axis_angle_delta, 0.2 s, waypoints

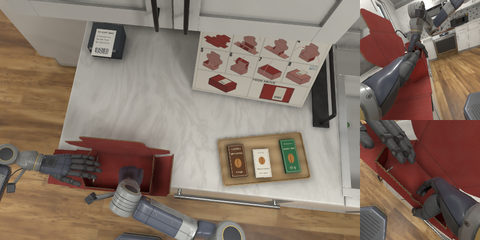R 457 -17 936, -24 -3 -97, 95 22 -24, 41, tips 15 15 124, 23 70 125, 6 73 124, -10 40 60, -21 40 54. L 454 157 936, -27 -52 -81, -19 85 -49, 29, tips 55 -104 74, 27 -144 97, 4 -153 102, -18 -145 97, -40 -123 85. Base. Camera 381 -195 1990, 30 3 -95, 11 -99 1

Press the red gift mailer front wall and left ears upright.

right position: 0.1 -0.1 -0.5; rotation: -0.31 0.95 0.06 0.9; gripper: 4.6; thumb: 0.0 -0.1 0.0; index: 0.0 0.3 0.1; middle: 0.0 0.3 0.1; ring: 0.0 0.0 0.2; little: 0.0 0.0 0.1
left position: 1.2 -0.1 -2.3; rotation: -0.06 -1.00 0.07 12.8; gripper: 2.8; thumb: 0.0 0.0 0.0; index: 0.0 -0.1 -0.1; middle: 0.0 0.0 0.0; ring: 0.0 0.0 0.1; little: -0.2 0.4 0.5
base: 0.0 -0.1 0.0
